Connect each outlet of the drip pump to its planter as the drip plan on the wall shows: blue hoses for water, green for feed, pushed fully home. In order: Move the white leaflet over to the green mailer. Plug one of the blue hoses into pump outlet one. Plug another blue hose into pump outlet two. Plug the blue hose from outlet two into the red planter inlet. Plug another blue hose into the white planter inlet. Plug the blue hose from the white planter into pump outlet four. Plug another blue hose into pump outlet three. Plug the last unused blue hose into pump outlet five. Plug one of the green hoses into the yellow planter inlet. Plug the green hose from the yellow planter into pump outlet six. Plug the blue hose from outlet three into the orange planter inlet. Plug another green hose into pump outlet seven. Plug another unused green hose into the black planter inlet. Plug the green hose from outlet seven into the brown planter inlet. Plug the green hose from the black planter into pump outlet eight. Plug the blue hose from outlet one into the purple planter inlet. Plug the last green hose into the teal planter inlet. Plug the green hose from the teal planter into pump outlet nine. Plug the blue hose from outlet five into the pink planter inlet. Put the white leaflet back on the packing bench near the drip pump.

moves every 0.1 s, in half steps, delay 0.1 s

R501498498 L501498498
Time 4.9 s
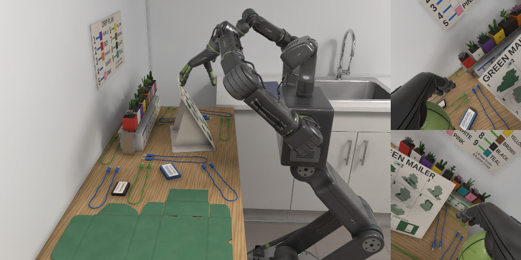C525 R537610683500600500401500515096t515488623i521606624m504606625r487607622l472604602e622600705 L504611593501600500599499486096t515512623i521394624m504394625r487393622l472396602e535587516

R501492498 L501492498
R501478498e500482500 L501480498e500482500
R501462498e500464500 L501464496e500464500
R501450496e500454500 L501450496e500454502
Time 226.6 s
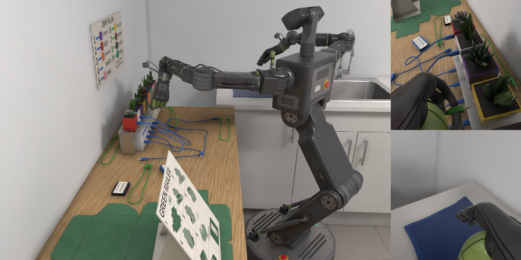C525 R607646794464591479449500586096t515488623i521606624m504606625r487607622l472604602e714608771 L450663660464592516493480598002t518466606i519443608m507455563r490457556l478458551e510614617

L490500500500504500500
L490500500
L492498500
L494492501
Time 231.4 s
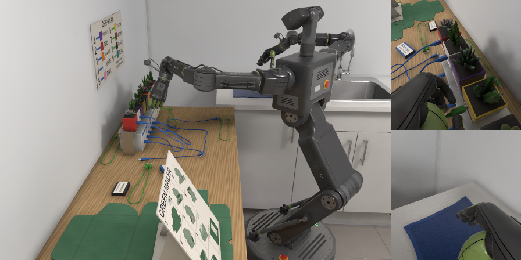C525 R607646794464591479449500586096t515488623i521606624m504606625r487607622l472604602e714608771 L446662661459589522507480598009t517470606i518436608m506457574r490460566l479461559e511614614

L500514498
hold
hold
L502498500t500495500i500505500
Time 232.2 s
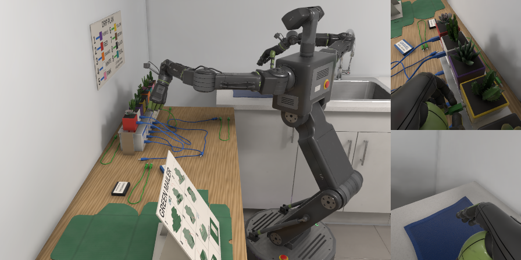C525 R607646794464591479449500586096t515488623i521606624m504606625r487607622l472604602e714608771 L445665661459589522507480598003t517466607i518440608m506457574r490460566l479461559e511615614

Lt501498498i501504498
Lt501486493i502511492m500500497r500500498l500500498
Lt503478488i504517487r500500497
L502496500500498500500t503478487i504519486m500500497r500500497l501500497
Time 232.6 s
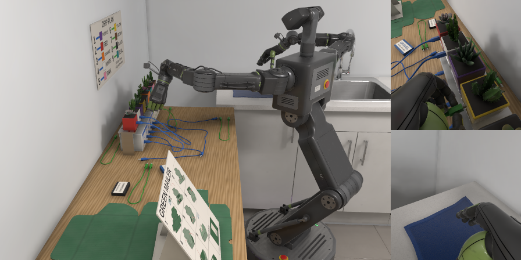C525 R607646794464591479449500586096t515488623i521606624m504606625r487607622l472604602e714608771 L445665661459589522507480598001t518466606i519444607m506456572r490460565l479461558e511615614

L501494498500494500500t503478486i505520486m500500497r500500497
L501494498500488500500t503478487m500500497r500500497l501499498
L500494500500486500500m500500497r500500497l500500498
L496496501500486500500t504477486i505521485m500500497r500500497l500500498
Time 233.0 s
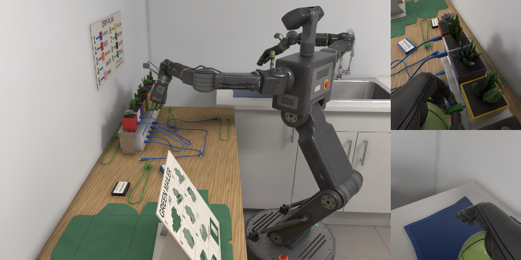C525 R607646794464591479449500586096t515488623i521606624m504606625r487607622l472604602e714608771 L445665661458589519501480598000t517464605i519444607m506456568r491460561l479460555e510615617

L492496502500486500500
L490498502500490502500m500500497r500499497l500499498
L488498501500494502500
L484498500
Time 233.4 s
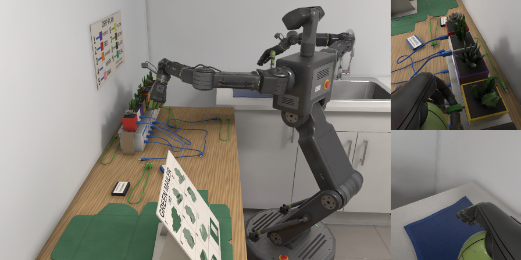C525 R608646794464591479449500586096t515488623i521606624m504606625r487607622l472604602e714608771 L444664661456589515493480598000t516464605i519444607m506456565r491460558l479460553e510615620

L482498502t505478486m500499498r499499499l500499498
L478498503
L479498507
L483498508r500499499
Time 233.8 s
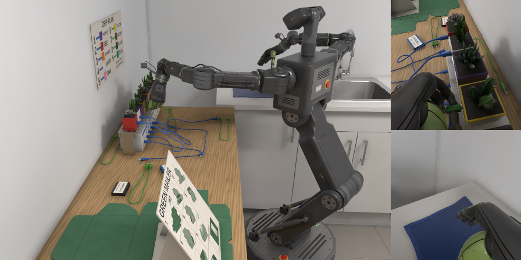C525 R608646794464591479449500586096t515488623i521606624m504606625r487607622l472604602e714608771 L443664661456589514492480598000t514463604i519443607m506455562r490459557l478459551e509615622

L487494507
L489492505
L488492501
L487494499
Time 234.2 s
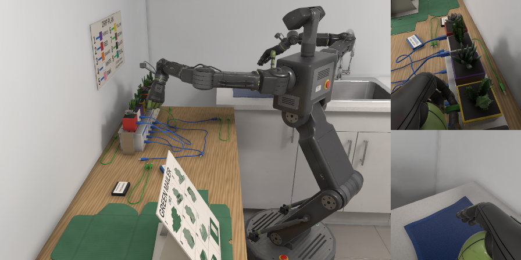C525 R608646794464591479449500586096t515488623i521606624m504606625r487607622l472604602e714608771 L443664661456589514492480598000t514463604i518443608m506455562r490458556l478459551e509615622

L487496499
L487500499
L488502503e500490508
L487502507e499494513
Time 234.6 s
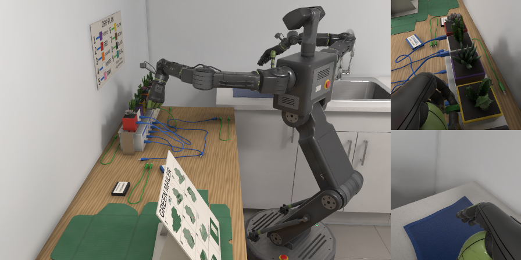C525 R608646794464591479449500586096t515488623i521606624m504606625r487607622l472604602e714608771 L443665661456588514492480598000t514463604i519443607m506455562r490458556l478459551e510614622

L488498509e499498513
L490496511
L497496503500508500500
L505496497500512500500t507480488r500499500
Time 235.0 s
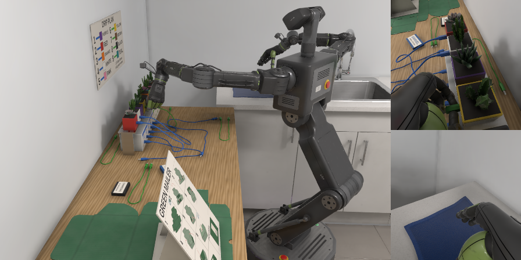C525 R608646794464591479449500586096t515488623i521606624m504606625r487607622l472604602e714608771 L443665661456589515493480598000t514463604i518443607m506455562r490458556l478459551e510614622

L505496495502510500500t505485492i503516490m500501503r500500501l500500501
Lt503497500i501504497m500502507r500501506l501501503
Lt502506502i499494500m500500508l501502507
Lt502507502i499493500m500499507r500501504l500501505
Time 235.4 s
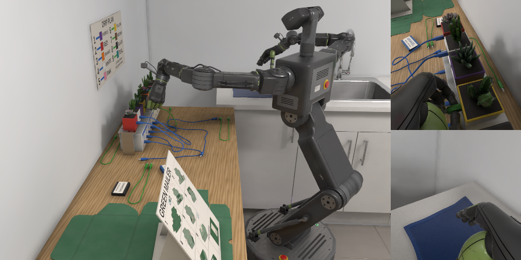C525 R607646794464591479449500586096t515488623i521606624m504606625r487607622l472604602e714608771 L443664661457588517497479598001t516465606i519441608m506457569r490459561l479460554e510614619

Lt502507501i499493500m500500506r500502504
Lt500503500i499497500l500500502
Lm500500502r500500502
L503498497t500499499i500501500m500500502r500499502
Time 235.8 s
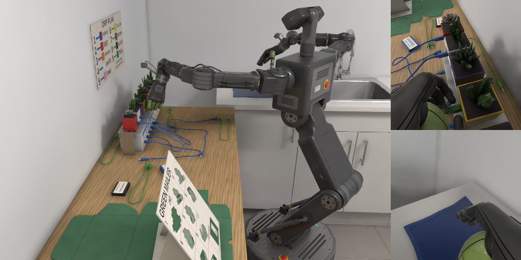C525 R607646794464591479449500586096t515488623i521606624m504606625r487607622l472604602e714608771 L443664661457588517497479598010t518471607i517435608m506457574r490461565l478460558e510614619

L507494496500506500500t500499500l500500501
L512486497500512500500
L516482496500516500500
L516482498500516500500m500500499
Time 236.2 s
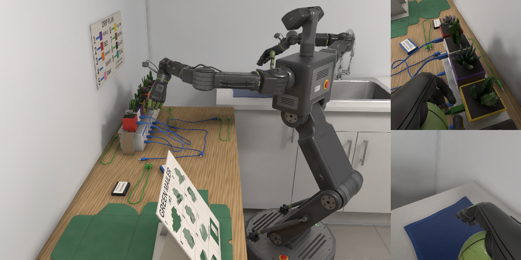C525 R607646794464591479449500586096t515488623i521606624m504606625r487607622l472604602e714608771 L445662661458589520505480598009t518470607i518436608m506457575r490460566l478460559e511614615

L510488498
hold
hold
L532486497498512500500
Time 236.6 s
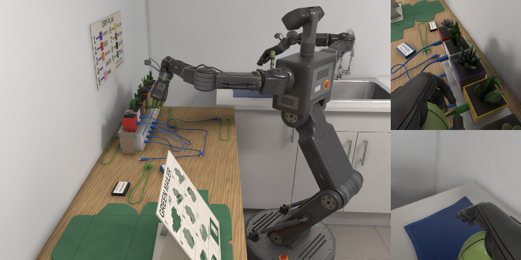C525 R607646794464591479449500586096t515488623i521606624m504606625r487607622l472604602e714608771 L446661661459589522508480598009t518470607i518436608m506457574r490460566l478460559e511613613

L566474493497524503500
L582480491493536506500
L584496491487544505500
L582504491485548506500
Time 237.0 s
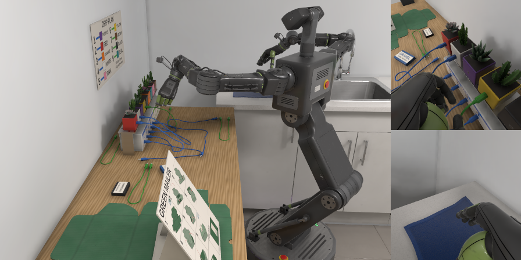C525 R608646794464591479449500586096t515488623i521606624m504606625r487607622l472604602e714608771 L462658660463589527533486593009t518470607i518436608m506457574r490460566l478460559e516614600

L581506494485550508500
L577508503487552507500
L572510516489550505500
L556514547490546502500e500496500
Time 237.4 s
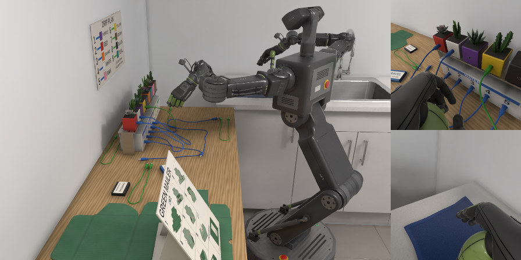C525 R607646794464591479449500586096t515488623i521606624m504606625r487607622l472604602e714608771 L479660661469590531566497575009t518470607i518436608m506457574r490460566l478460559e521618590

L536518578494542501500e481486533
L519520598498538500500e470486558
L510522604500534500500e469490569
L506520605500532500500e471488570
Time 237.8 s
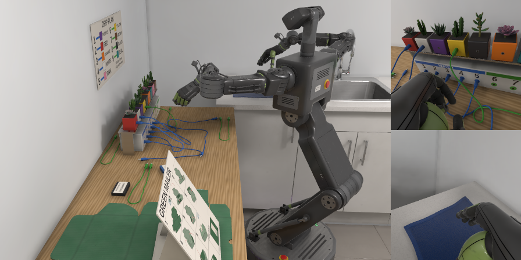C525 R607646794464591479449500586096t515488623i521606624m504606625r487607622l472604602e714608771 L485665681478591536585500553009t518470607i518436608m506457574r490460566l478460559e515615601

L507518603500530500500
L507518603502530500500
L508518605502530501500
L505520603502530501500
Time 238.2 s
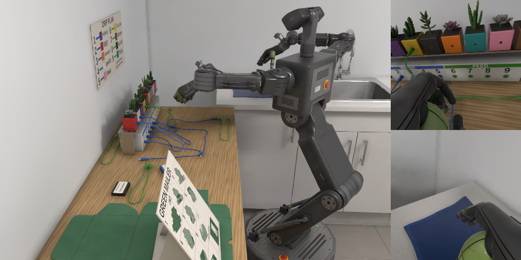C525 R608646794464591479449500586096t515488623i521606624m504606625r487607622l472604602e714608771 L487669704487591540595500532009t518470607i518436608m506457574r490460566l478460559e510614617

L505520603502532500500e490500572
L499520603502532500500
L490524599500528500500
L462536576500522500500
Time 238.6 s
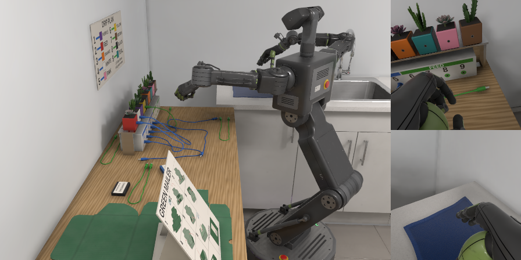C525 R608646794464591479449500586096t515488623i521606624m504606625r487607622l472604602e714608771 L487675727497591542600499509009t518470607i518436608m506457574r490460566l478460559e509615634

L434546552502514501500e501526547
L413550524e501526533
L412546508
L442528497
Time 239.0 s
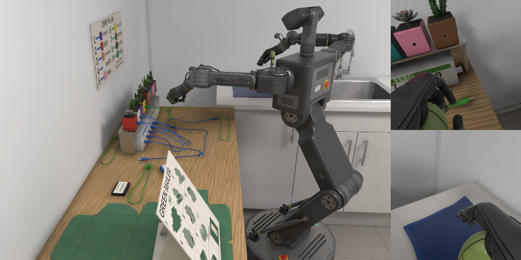C525 R607647794464591479449500586096t515488623i521606624m504606625r487607622l472604602e714609771 L471686735500591542600499502009t518470607i518436608m506457574r490460566l478460559e509621642

L476506495
hold
hold
L499498496500500500500
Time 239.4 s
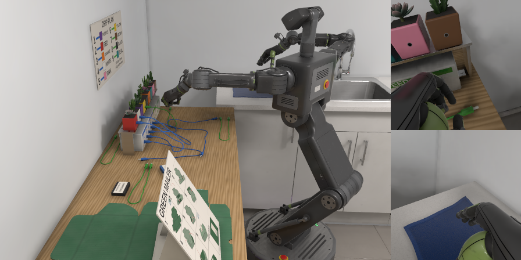C525 R608646794464591479449500586096t515488623i521606624m504606625r487607622l472604602e714609771 L468687735499590543600500503009t518470607i518436608m506457574r490460566l478460559e509622642

hold
L496510507
L491528523500502500500
L490536527
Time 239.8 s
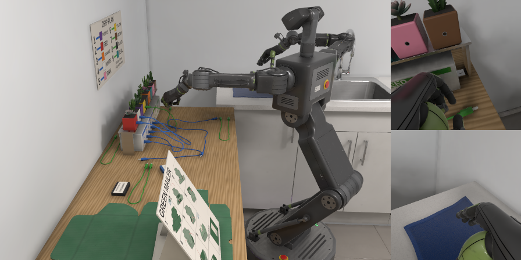C525 R608646794464591479449500586096t515488623i521606624m504606625r487607622l472604602e714608771 L467690737500591542600499502009t518470607i518436608m506457574r490460566l478460559e510624645

L493532516
L499526504
L501524498
L501516496
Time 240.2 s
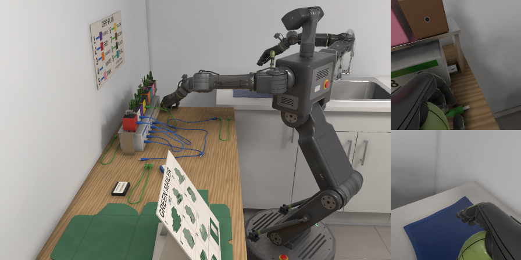C525 R608646794464591479449500586096t515488623i521606624m504606625r487607622l472604602e714609771 L466697740500591542600499502009t518470607i518436608m506457574r490460566l478460559e511628649

L499506496
L499506496
hold
hold
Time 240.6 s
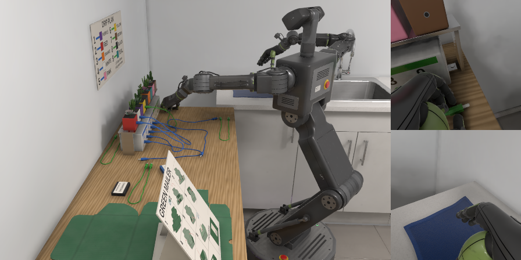C525 R608646794464591479449500586096t515488623i521606624m504606625r487607622l472604602e714608771 L466697740500590543600500501008t518470606i518436607m506457574r490460566l478460559e511629649

hold
Lt499501501i500500501
hold
hold
hold
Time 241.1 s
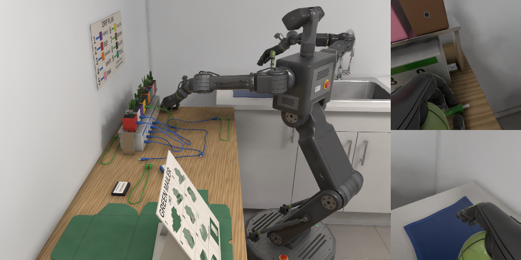C525 R608646794464591479449500586096t515488623i521606624m504606625r487607622l472604602e714608771 L466697740500590543600500502009t518470606i518436608m506457574r490460566l478460559e511629649

Lt498500501i499499501
Lt499495500i500505500
hold
Li501505500
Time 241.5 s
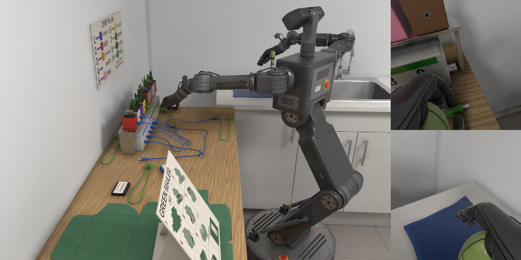C525 R608646794464591479449500586096t515488623i521606624m504606625r487607622l472604602e714608771 L466697740500590543600500502004t518467606i518440608m506457574r490460566l478460559e511629649

Li501505500
Lt500503500i500501500
Lt500499498i500503498m500500499r500500499
Lt500494497i501506496m500500497r500500497l501500498
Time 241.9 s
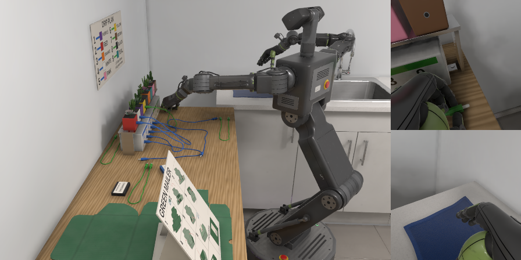C525 R608646794464591479449500586096t515488623i521606624m504606625r487607622l472604602e714608771 L466697740500590543600500502003t518468605i519442607m506457574r490460566l478460559e511629649

Lt501490496i502508496m500500497
L501496496i501507497m500500497r500500497l501500497
L501484496t500491497i501509497m500500497r500500497e500486498
L506470492502498500500t500492497i501508497m500500497r500500497l500500498e497476495
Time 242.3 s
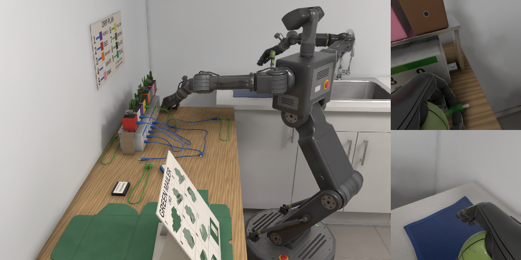C525 R608646794464591479449500586096t515488623i521606624m504606625r487607622l472604602e714608771 L466696740500591542600499502000t518465605i519443607m507457570r490460562l479460556e510628649

L521462483502490500500t500495498i501505498m500500497r500500497l500500498e495476487
L542464468500480500500t501497498i501504498m500500497r500500497l500499498
L566464450500468500500t501496498m500500497l500499498
L573468436500458500500t501495498i501506497m500500497r500499498l500499498
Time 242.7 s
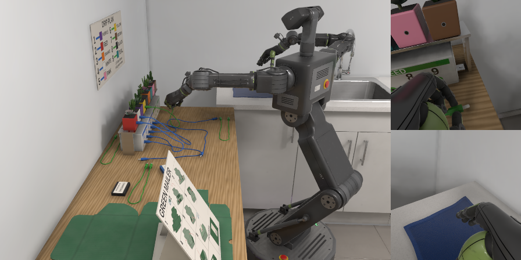C525 R607646794464591479449500586096t515488623i521606624m504606625r487607622l472604602e714608771 L475689733494590542599500516001t518465606i519443608m507457566r491460559l479460553e509623643

Re498498500 L565476425500452500500t500494497i501507496m500499498l500499498e498486482
L545484420500448498500t500493497i501508496m500499498r499499498e499486486
L528490418500446498500t501491496i502509495m500499499r499499499l500499499
L516494418500446498500i502510495m500499499
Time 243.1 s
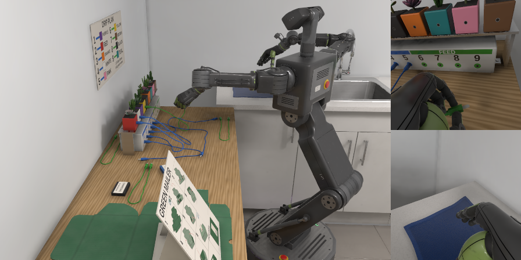C525 R608646794464591479449500586096t515488623i521606624m504606625r487607622l472604602e714608771 L485685717478590538586499551001t518465606i519443607m507456563r490459557l478458551e509621639

L506496419500446498500r500498499
L496498421503446495500t501489495i501510494
L481502428506448492500e497504476
L464506434512450491500e500504471
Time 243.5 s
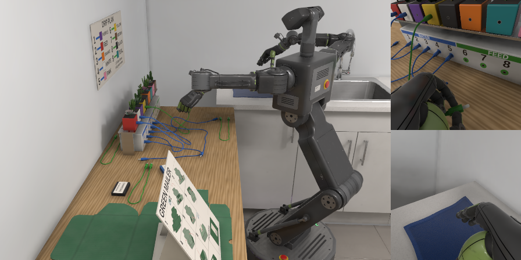C525 R608646794464591479449500586096t515488623i521606624m504606625r487607622l472604602e714609771 L483685700468590529559495580001t518465606i519444608m507455563r490457556l478458551e509622634

L451506439516450490500t501491496i502509496e500504465
L443510448516454490500t500494497i501506497
L436516462515460492500t500495498i501505498
L433522477509468496500
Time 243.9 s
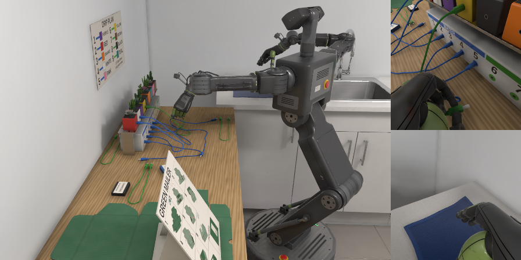C525 R608646794464591479449500586096t515488623i521606624m504606625r487607622l472604602e714609771 L471687690464589528528482594001t518466606i518443608m507455563r490457556l478458551e509624628

L435522493504478499500i501506497
L451518501502486500500t501493497i502508496
L478508501t501492496
Lt501493497i501508496
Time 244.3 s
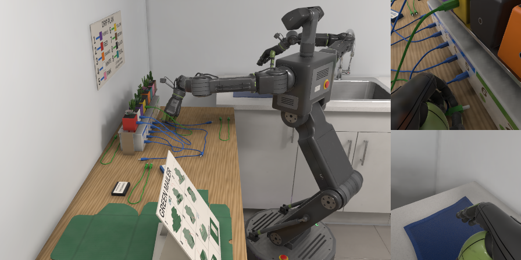C525 R607646794464591479449500586096t515488623i521606624m504606625r487607622l472604602e714609771 L460692689462589525516479597001t518466606i520443608m507455563r490457556l478458551e509627633

Lt500494498i500506497
hold
hold
hold
